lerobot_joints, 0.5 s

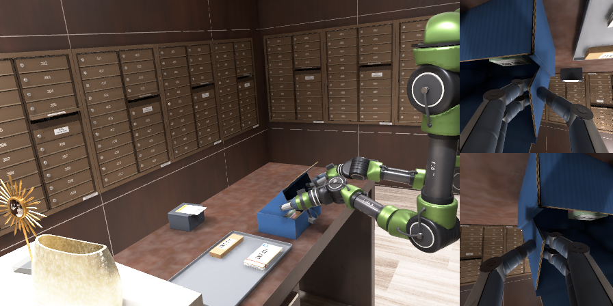R joints -7 -10 108 -48 -40 -60, 605 -180 127, 83 30 -46, -37 93 -5, 0, tips 0 -8 144, 12 9 147, -12 6 145. L joints -27 -5 103 -60 -56 -46, 606 57 127, 83 -31 -46, 37 93 5, 0, tips 0 8 143, 12 -9 147, -12 -6 145. Torso joints 708. Base. Camera -17 1240 723, 57 -78 -26, -82 -56 -10
{"right_j1.pos": -7.2, "right_j2.pos": -10.3, "right_j3.pos": 108.5, "right_j4.pos": -47.6, "right_j5.pos": -39.8, "right_j6.pos": -60.3, "right_grip.pos": 0, "right_thumb_x.pos": 0.0, "right_thumb_y.pos": -7.9, "right_thumb_z.pos": 143.5, "right_index_x.pos": 11.5, "right_index_y.pos": 9.4, "right_index_z.pos": 147.3, "right_middle_x.pos": -11.5, "right_middle_y.pos": 5.5, "right_middle_z.pos": 145.3, "left_j1.pos": -27.1, "left_j2.pos": -4.6, "left_j3.pos": 103.1, "left_j4.pos": -60.3, "left_j5.pos": -55.6, "left_j6.pos": -45.6, "left_grip.pos": 0, "left_thumb_x.pos": 0.0, "left_thumb_y.pos": 8.2, "left_thumb_z.pos": 143.5, "left_index_x.pos": 11.5, "left_index_y.pos": -9.0, "left_index_z.pos": 147.1, "left_middle_x.pos": -11.5, "left_middle_y.pos": -5.6, "left_middle_z.pos": 145.3, "t1.pos": 708.4, "forward.pos": 0.0, "left.pos": 0.0, "turn_left.pos": 0.0}

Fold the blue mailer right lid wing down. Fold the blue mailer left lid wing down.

{"right_j1.pos": -7.1, "right_j2.pos": -10.4, "right_j3.pos": 108.1, "right_j4.pos": -47.7, "right_j5.pos": -39.1, "right_j6.pos": -60.4, "right_grip.pos": 0, "right_thumb_x.pos": 0.0, "right_thumb_y.pos": 0.6, "right_thumb_z.pos": 140.3, "right_index_x.pos": 11.5, "right_index_y.pos": -8.0, "right_index_z.pos": 137.9, "right_middle_x.pos": -11.5, "right_middle_y.pos": 3.6, "right_middle_z.pos": 145.3, "left_j1.pos": -26.9, "left_j2.pos": -5.1, "left_j3.pos": 102.9, "left_j4.pos": -60.2, "left_j5.pos": -54.6, "left_j6.pos": -45.4, "left_grip.pos": 0, "left_thumb_x.pos": 0.0, "left_thumb_y.pos": 6.3, "left_thumb_z.pos": 142.6, "left_index_x.pos": 11.5, "left_index_y.pos": -3.7, "left_index_z.pos": 144.9, "left_middle_x.pos": -11.5, "left_middle_y.pos": -4.0, "left_middle_z.pos": 145.0, "t1.pos": 708.3, "forward.pos": 0.1, "left.pos": 0.0, "turn_left.pos": 0.0}
